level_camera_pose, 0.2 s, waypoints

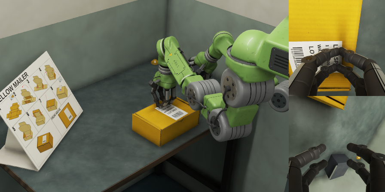R 241 918 1765, -34 82 46, -80 -51 32, 39, tips 18 -28 146, 18 27 147, -18 28 146, -18 -28 147. L 108 982 1632, -3 100 3, -70 -4 71, 0, tips 19 8 146, 18 -1 144, -18 -5 145, -18 4 145. Base. Camera 1876, 2 50 86, 100 -3 0
R560730691466582546420449532039t500500500i500500500m500500500r500500500 L527745658497600503430496571000t500500500i500500500m500500500r500500500 B500500500

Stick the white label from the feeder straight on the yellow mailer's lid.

Ri500500499r500501500 L531743654498600502430497571000t500473484i500531477m500535476r500465476
